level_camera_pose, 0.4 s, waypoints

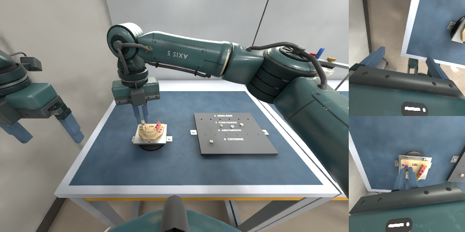R -98 265 305, -1 100 -2, 96 1 29, 9. L -276 225 197, 0 100 0, 100 0 0, 110. Base. Head 0 40. Camera 349, 0 64 77, 100 0 0
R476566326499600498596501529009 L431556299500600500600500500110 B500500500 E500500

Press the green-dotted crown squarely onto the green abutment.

R475568326499600498596501529000
